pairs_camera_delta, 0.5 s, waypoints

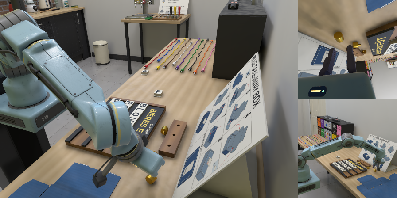R -17 165 547, 30 60 74, -78 -29 56, 30. Base. Camera 473, -4 -87 -49

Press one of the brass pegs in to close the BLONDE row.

position x=+4 y=+3 z=+0 rotation rx=+0.4 ry=+0.5 rz=-0.3 grip=-1 | base forward=+0 left=+0 turn_left=+0.0
